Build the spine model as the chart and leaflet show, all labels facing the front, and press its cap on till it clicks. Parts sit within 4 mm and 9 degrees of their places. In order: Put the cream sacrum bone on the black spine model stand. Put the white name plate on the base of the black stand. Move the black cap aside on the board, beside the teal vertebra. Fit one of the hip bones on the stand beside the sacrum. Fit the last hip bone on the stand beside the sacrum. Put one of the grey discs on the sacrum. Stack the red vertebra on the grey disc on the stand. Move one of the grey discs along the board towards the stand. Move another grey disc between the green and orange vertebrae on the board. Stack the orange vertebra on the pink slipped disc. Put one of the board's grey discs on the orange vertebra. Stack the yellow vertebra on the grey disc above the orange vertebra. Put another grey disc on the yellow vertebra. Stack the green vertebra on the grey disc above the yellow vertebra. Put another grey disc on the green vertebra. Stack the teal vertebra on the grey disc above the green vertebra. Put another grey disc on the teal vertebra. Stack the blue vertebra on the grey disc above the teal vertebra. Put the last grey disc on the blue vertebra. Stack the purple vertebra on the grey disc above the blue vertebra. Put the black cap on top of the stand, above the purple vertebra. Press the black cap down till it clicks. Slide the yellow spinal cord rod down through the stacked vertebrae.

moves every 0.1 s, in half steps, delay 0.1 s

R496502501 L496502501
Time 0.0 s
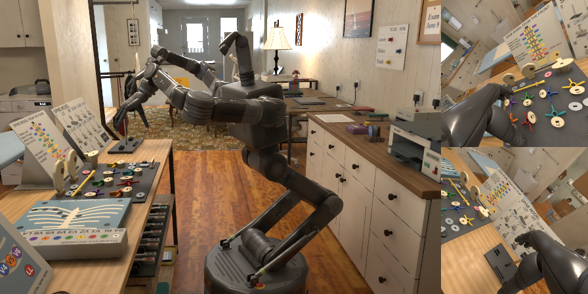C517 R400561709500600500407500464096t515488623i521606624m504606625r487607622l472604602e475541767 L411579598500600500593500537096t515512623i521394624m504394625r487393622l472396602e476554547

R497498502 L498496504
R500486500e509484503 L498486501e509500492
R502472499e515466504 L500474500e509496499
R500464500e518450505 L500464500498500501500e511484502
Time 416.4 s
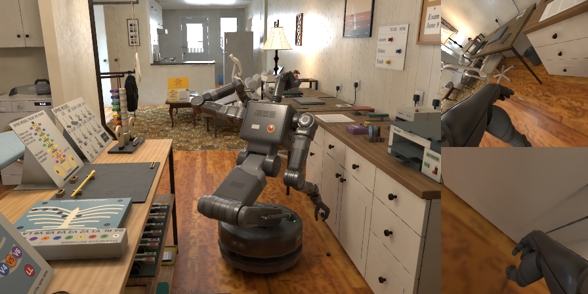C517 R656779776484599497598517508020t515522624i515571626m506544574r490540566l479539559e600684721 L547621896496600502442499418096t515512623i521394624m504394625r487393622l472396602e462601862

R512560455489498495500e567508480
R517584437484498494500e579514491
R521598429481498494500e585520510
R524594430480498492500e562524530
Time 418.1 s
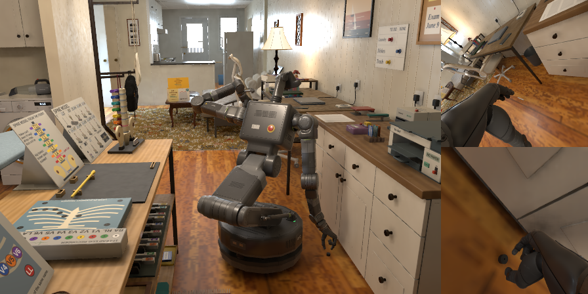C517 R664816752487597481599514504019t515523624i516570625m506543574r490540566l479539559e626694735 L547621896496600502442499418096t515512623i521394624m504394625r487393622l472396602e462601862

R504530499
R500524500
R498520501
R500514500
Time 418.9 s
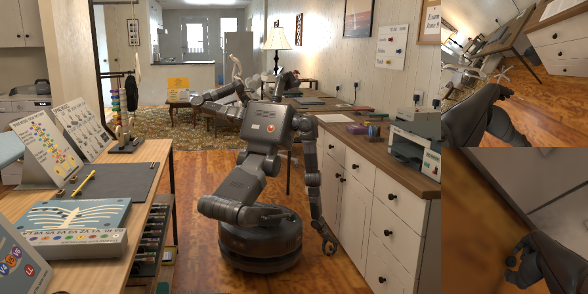C517 R665822752487597482599514503021t515521624i515571625m506543575r490540566l479539560e633696751 L547621896496600502442499418096t515512623i521394624m504394625r487393622l472396602e462601862

R497502499499500503500
Ri500503501
Ri500504501
R494502499t500502500i500500501
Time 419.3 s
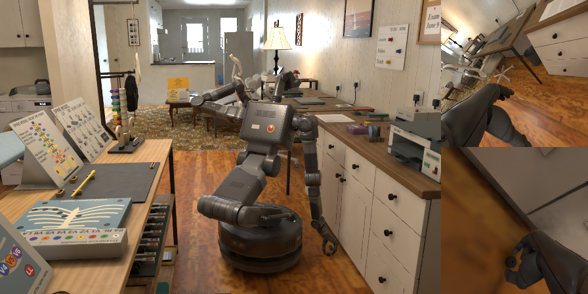C517 R665822752487597481599514503021t515521624i515570625m506543574r490540566l479539560e633696751 L547621896496600502442499418096t515512623i521394624m504394625r487393622l472396602e462601862

R494502499500500500500t500505501i500497501
R496502498502500499500t500504500
Rt500505500i500496500
Rt500505500i500494500
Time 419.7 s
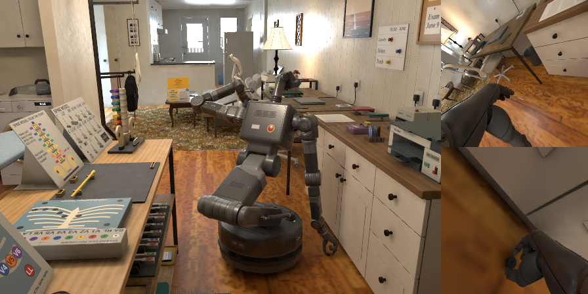C517 R666822752488598482599513503016t515525624i515568626m506543574r490540566l479539560e634696752 L547621896496600502442499418096t515512623i521394624m504394625r487393622l472396602e462601862

hold
Rt500504500i501494500
Rt500505500i501492500
Rt500505500
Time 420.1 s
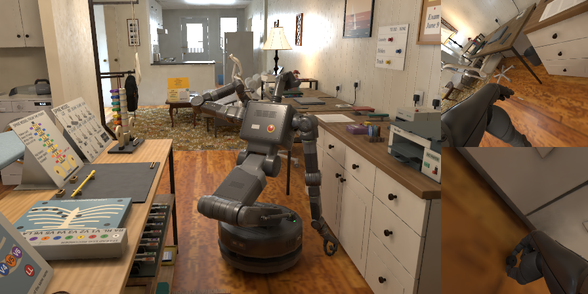C517 R666822753489598482599512503010t515530625i515565627m506543574r490540566l479539560e634696753 L547621896496600502442499418096t515512623i521394624m504394625r487393622l472396602e462601862

Rt500502499i501495498
Rt501506498i502491497m500500499r500500499l500500499
Rt501510497i502487496m500500497r500500497l501500497
Rt501512497i502486496
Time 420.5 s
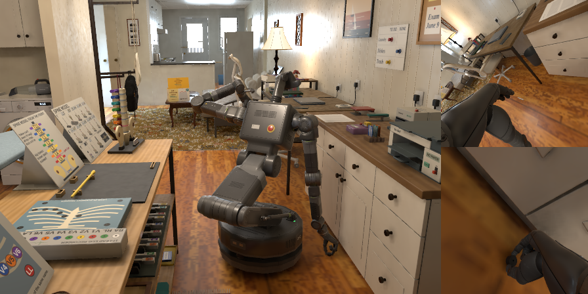C517 R666822752488598482599512503009t515531624i515564626m506544574r490540565l479539559e634696752 L547621896496600502442499418096t515512623i521394624m504394625r487393622l472396602e462601862

Rm500500497r500500497
Ri502486496m500500497r500500497l501500497
R490502500m500500497r500500497
R488498501m500500497r500500497
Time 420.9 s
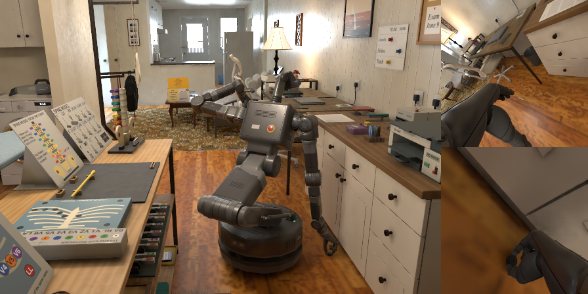C517 R665822752488598482599513503008t515531624i515564626m506544569r490540561l480539555e634696753 L547621896496600502442499418096t515512623i521394624m504394625r487393622l472396602e462601862

R490490500m500500497r500500497l500500498
R497482499
R502472499t501508498i502491498m500500497r500501497l500501498
R499458498t501505499i501494499m500500497r499501499
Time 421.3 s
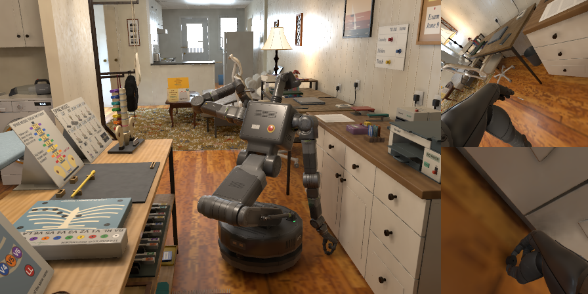C517 R664819753487598482599514503008t515531624i515563626m506544567r491540558l479540553e628695741 L547621896496600502442499418096t515512623i521394624m504394625r487393622l472396602e462601862

R493442497m500501498r499502500l500501500
R486434497i501492498m500501500e465472417
R477434499t501507498i501491497m500500501e475468425
R474434501t501509497i501490497m500499500r500501499e478468433
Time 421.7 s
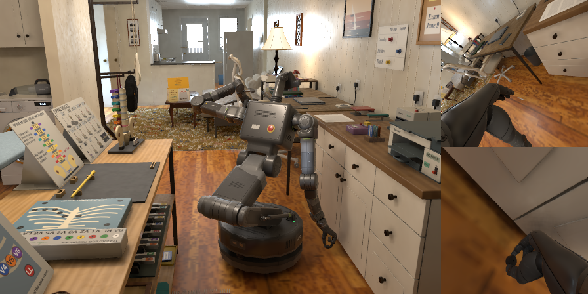C517 R662806752487598482599514503009t515530625i516563626m506545565r490542558l479541553e620690724 L547621896496600502442499418096t515512623i521394624m504394625r487393622l472396602e462601862

R476434500t501510497i501490497m500500499l500501499
R480444499t501512497i501489497m500501498r500501498
R486458500t501513496i502488496l500501498
R491476501
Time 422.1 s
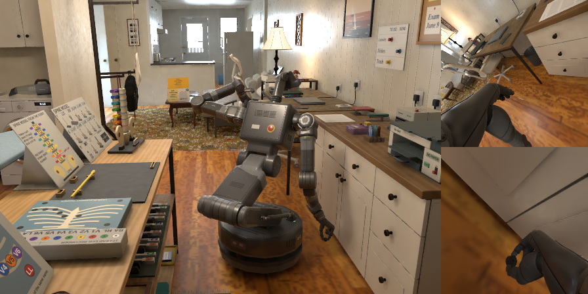C517 R657793753487598482599514503009t515531624i515563626m507545564r490543557l478542551e616684714 L547621896496600502442499418096t515512623i521394624m504394625r487393622l472396602e462601862

R497488499t501510497i502489497m500500499r500501499
R499496498t501506498i501493498
Rt501505499i501494499m500499501r500500501l501499501
Rm500499503r500499502l501499502
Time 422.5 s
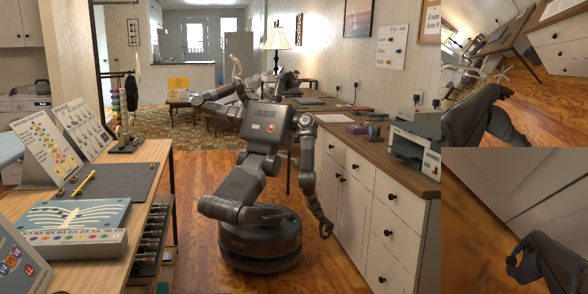C517 R657793752487598482599514503009t515530624i515563626m507545563r490543556l478542551e615683713 L547621896496600502442499418096t515512623i521394624m504394625r487393622l472396602e462601862

hold
Rr500499502l500500502
hold
R500498500
R499492506500498500500
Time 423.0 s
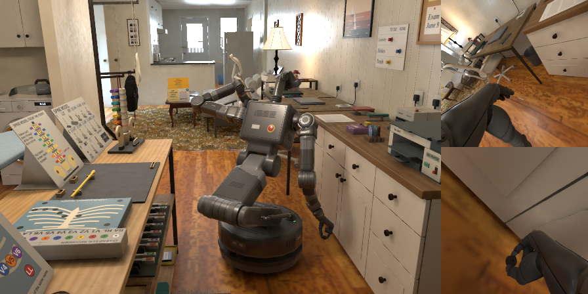C517 R657792753487598482599514504009t515530624i516563626m507544566r490542559l478541554e615683713 L547621896496600502442499418096t515512623i521394624m504394625r487393622l472396602e462601862

R495484511
R488464528504492499500
R479444544508488502500
R478432552511484502500
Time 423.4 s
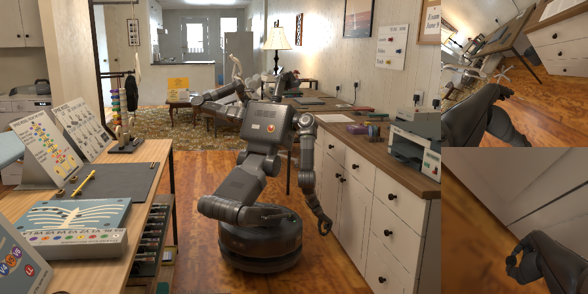C517 R654785758488598484599514509009t515530624i516563626m507544566r490542559l478541554e614681710 L547621896496600502442499418096t515512623i521394624m504394625r487393622l472396602e462601862

R477430555511482502500t501507499i500492498m500500501e504480471
R477428558511482502500t501509498i501491497m500501500r500500499l500500499e509482474
R477426558511482502500t501510497i501490497m500501499r500501498e510484479
R477428558511482502500t502511497i502489497m500501498l500501498
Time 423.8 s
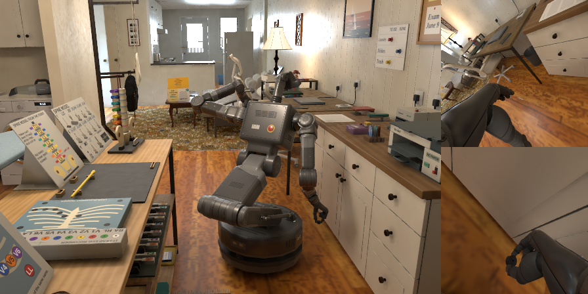C517 R650770771488599490596514523009t516530624i515563626m507545566r490542558l478541553e614677704 L547621896496600502442499418096t515512623i521394624m504394625r487393622l472396602e462601862

R478432552509484503500t502512497i502488497m500500498r500501498
R482446541508488504500t501510497i501489497m500500498
R489462530505492504500t500509497i501490497
R493478517t500508498i501492498
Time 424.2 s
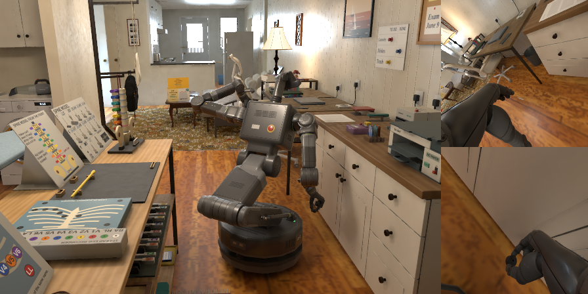C517 R645758781487599495593514533009t516530624i515563626m507545563r490543557l478542552e615676703 L547621896496600502442499418096t515512623i521394624m504394625r487393622l472396602e462601862

R498488508503498501500t500506499i501494498m500500501
Rt501506499m500499502r500499501l501499501
Rm500499503r500499502l501499502
R499500498
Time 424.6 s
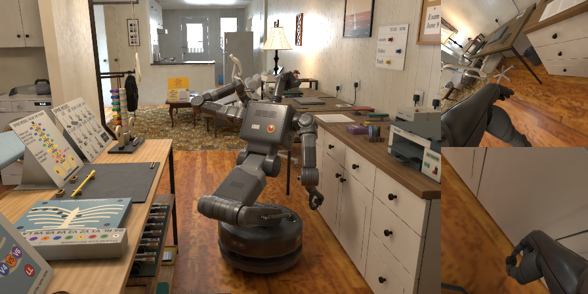C517 R645757781487599495593514534009t516530624i515563626m507544565r490542558l479541553e616676703 L547621896496600502442499418096t515512623i521394624m504394625r487393622l472396602e462601862

hold
L501496497
R500494500 L501492497e498492497
R503486501e485490503 L499484496e495482493
R504476502502500499500e473484507 L499474496502500499500e495472493
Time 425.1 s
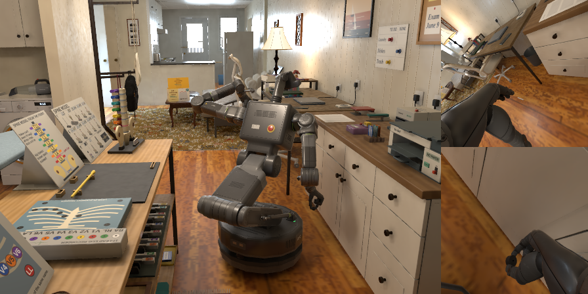C517 R645756781487599495593514534009t516530624i515563626m507544566r490542559l479541553e614675703 L547621896496600502442499418096t515512623i521394624m504394625r487393622l472396602e462599861

R501470502e471476508 L499466496e495466496
R501466502e476470507 L499462496e496462501
R501458502e476464507 L501456497e497458502
R502452499e476460504 L501450497502500499500e498452501
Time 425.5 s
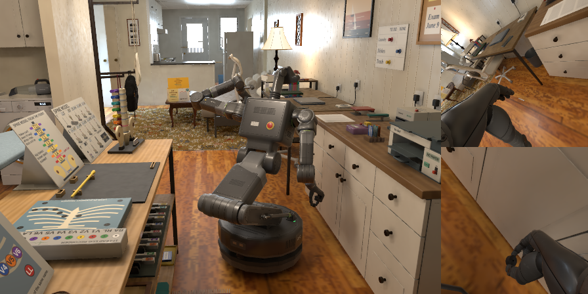C517 R646748782487599496593513534009t516530624i515563626m507544566r490542559l479541553e609669704 L546612896497600502442500418096t515512623i521394624m504394625r487393622l472396602e461591861

R500446500502500499500e475458503 L501444497e495438493
R500450500e480460502 L501448497e494432487
R500456500e483462504 L501452497e494428485
R502456499e488462504 L502454499e492424481
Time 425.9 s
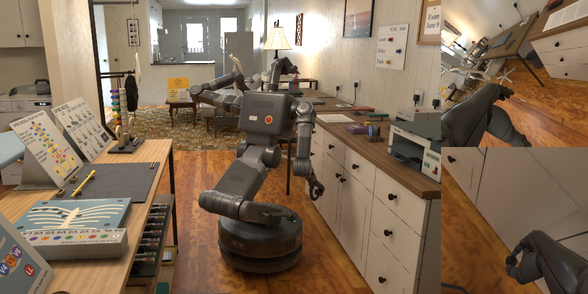C517 R646738782488599497593512534009t516530624i515563626m507544566r490542559l479541553e604660705 L546601895497600503442501418096t515512623i521394624m504394625r487393622l472396602e460577859

R502458499e488462504 L502456499e494422480
R500462500e489462505 L502460499e493426483
R500460500e489462505 L502458499e496426483
R501458497e490462502 L503456501e496424483
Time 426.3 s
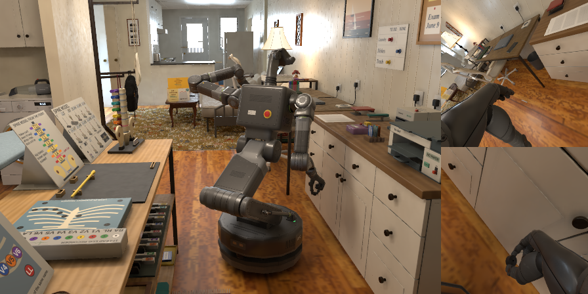C517 R646730783488599497593512534009t516530624i515563626m507544566r490542559l479541553e602652706 L546593895497600503442501418096t515512623i521394624m504394625r487393622l472396602e459560854

R501458497e490462502 L503458501e497426485
R500460500e491462504 L502460499e498432487
R500458500e491462504 L502458499e498432487
R502458499e491462504 L503456501e499432488
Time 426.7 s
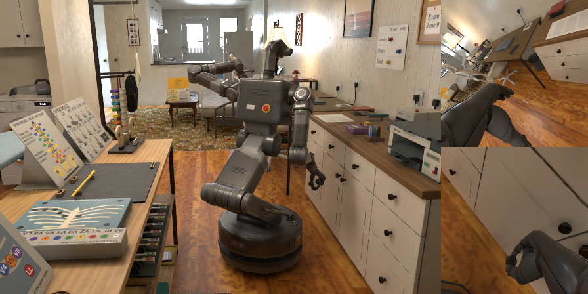C517 R646720782488599497593512534009t516530624i515563626m507544566r490542559l479541553e600643706 L546583895497600503442501418096t515512623i521394624m504394625r487393622l472396602e458544851

R502460499e491462504 L503458501e500432490
R500462500e492462506 L503460501e502436492
R500458500498500501500e491460504 L503458501e502436492
R502458499e492460503 L503458501e502436492
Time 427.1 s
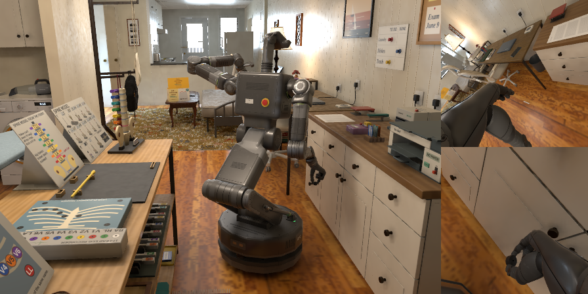C517 R646712782488599497593513534009t516530624i515563626m507544566r490542559l479541553e598635707 L546576896497600503442501418096t515512623i521394624m504394625r487393622l472396602e459530849

R502456499e492460503 L503456501e504436492
R502458499e492460503 L504458499e503440493
R500458500e491460504 L503456501e504440495
R500456500e490458502 L504456502e505440494
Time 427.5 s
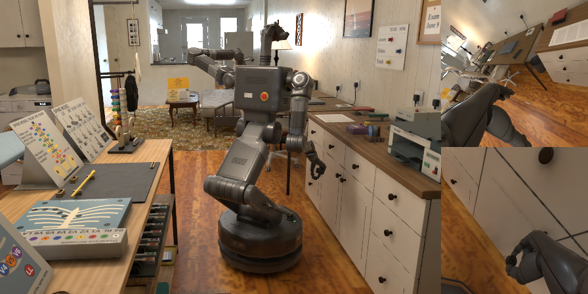C517 R646702782488599496593513534009t516530624i515563626m507544566r490542559l479541553e596626708 L546566895497600503442501418096t515512623i521394624m504394625r487393622l472396602e459516847

R499460498e491460504 L504460502e504442495
R501460497e492460503 L503460501498500501500e505446497
R502458499e492460503 L503458501e505446497
R503458501e493460505 L504458502e504448495
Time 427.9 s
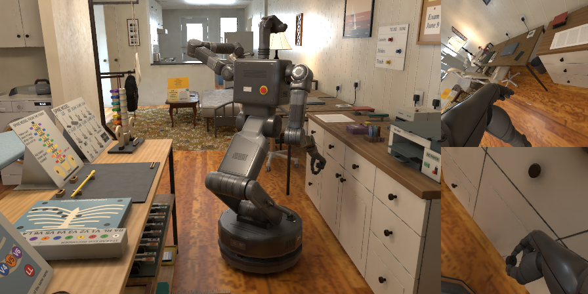C517 R646694782488599496593513534009t516530624i515563626m507544566r490542559l479541553e594618708 L546558896497600502442500418096t515512623i521394624m504394625r487393622l472396602e460504846

R500460500e492460506 L504458502e502450496
R500460500498500501500e491460504 L503458501e502450496
R502460499e492460506 L503458501e502450496
R502460499e492460506 L506460501e503452498
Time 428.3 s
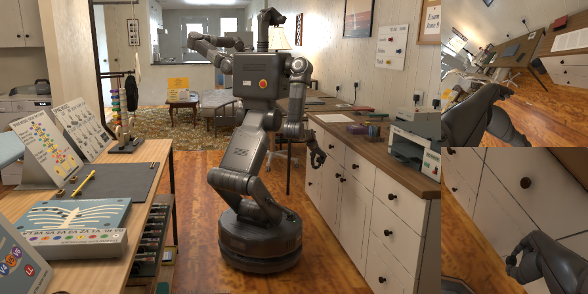C517 R645686782487599495593514534009t516530624i515563626m507544566r490542559l479541553e593609709 L546549896497600502442500418096t515512623i521394624m504394625r487393622l472396602e461493846

R502460499e491458504 L506460501e504452499
R500458500e489458505 L503460501e502452499
R500458500e490456507 L503458501e502452499
R502464499e491456508 L504464502e503454501
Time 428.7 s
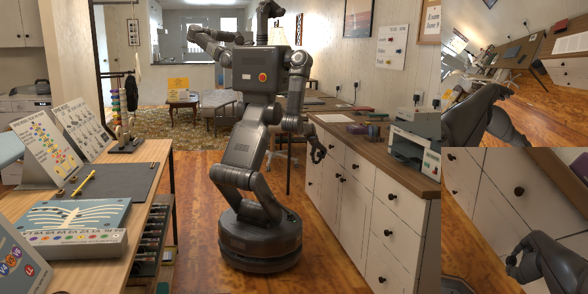C517 R645677781487599495593514534009t516530624i515563626m507544566r490542559l479541553e591600710 L547541896497600502442500418096t515512623i521394624m504394625r487393622l472396602e462483845

R502472499e492460510 L504470502e504458502
R503478501e490472510 L504478502e501470502
R501486502e488484508 L503486501e500484500
Re490494507 L502492499498500501500e500496500
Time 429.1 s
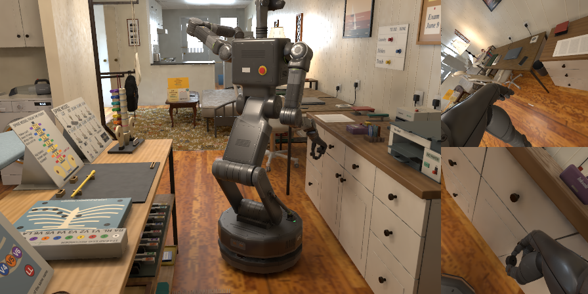C517 R645672781487599495593514534009t516530624i515563626m507544566r490542559l479541553e589594712 L547535896497600502442500418096t515512623i521394624m504394625r487393622l472396602e462476845

R502496499
hold
hold
hold
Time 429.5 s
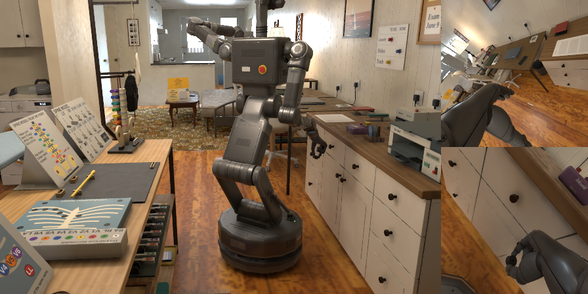C517 R645671781487599495593514534009t516530624i515563626m507544566r490542559l479541553e588593712 L546535896496600502442499418096t515512623i521394624m504394625r487393622l472396602e462476845

R501492504
R500482510501498502500e515502490
R500462524505494504500e541502474
R501440536509490506500t500507498i501494499m500500501r500500501e562500467
R499422547512484511500e584498466 L506498501
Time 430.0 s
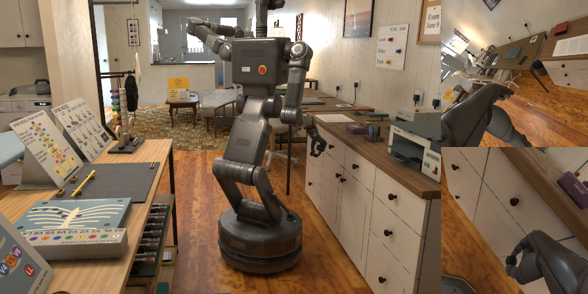C517 R645665785486599497592514537009t516530624i515563626m507544566r490542559l479541553e595594708 L546535896496600502442499418096t515512623i521394624m504394625r487393622l472396602e462476845

R498410553515482514500t500509498i501492499r499500500e600496472
R498406557516480516500i501490498m500501499r499500499l500500499e588496490
R497404558516478516500t501510498i502489497m500501498r500501498e567498509
R497404558515478519500t501511497i502488496m500500497r500501498l500501498e555500523
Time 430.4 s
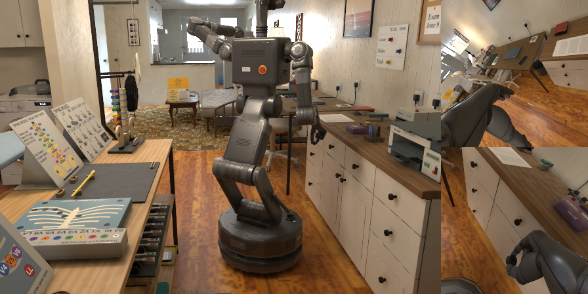C517 R643644798475597506583518552009t515531624i515564626m507545566r490542558l478541553e612593706 L547535896496600502442499418096t515512623i521394624m504394625r487393622l472396602e462476846

R498402560515478519500t501512496i502487496m500500497r500501498e556500532
R499404559514478520500r500501498
R499406559514478520500
R499406559514480520500
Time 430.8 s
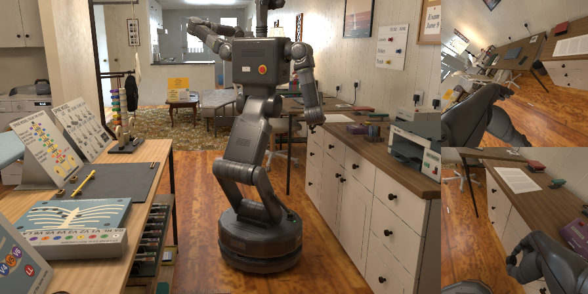C517 R642626809463592510573522565008t515531624i516563626m507545563r490543556l478542551e624593714 L547535896496600502442499418096t515512623i521394624m504394625r487393622l472396602e462476846

R498406557511480519500t501510497i501490497
R499412554509482516500t502509498i501491498 L502498499
R499424547507486514500t502511497i501490497
R500444534505490511500t502507498i501493498
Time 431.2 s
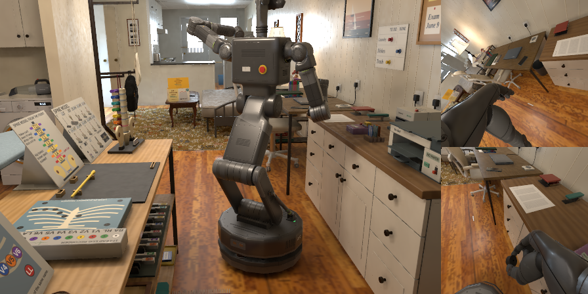C517 R641607821451586511560525576009t515531624i515563626m507545563r490543556l478542551e633592728 L547535896496600502442499418096t515512623i521394624m504394625r487393622l472396602e462476846

R500462522503494508500t501505499i501494498m500500502r500499501l500499501
R501478512m500500503r500499502
R501490504t500506499l501499502
Rr500499502
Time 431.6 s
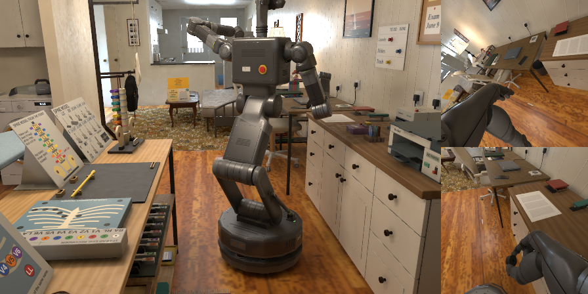C517 R640600825446584511556526579009t516530624i515564626m507544565r490542558l478541552e635591734 L547535896496600502442499418096t515512623i521394624m504394625r487393622l472396602e462476846

hold
hold
B500500502
R502498499m499500501 B498501506
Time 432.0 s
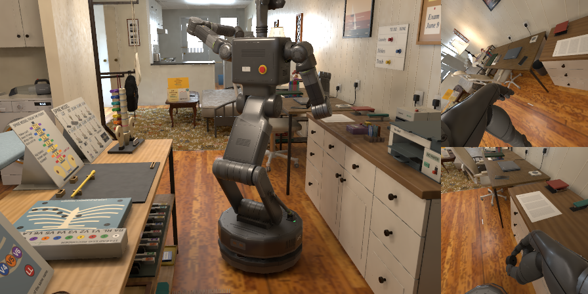C517 R640600825446584511556526579009t516530624i515564626m507544566r490541559l479541553e635591734 L547535896496600502442499418096t515512623i521394624m504394625r487393622l472396602e462476845

B496501513
B494502521
B493503528
B491503534
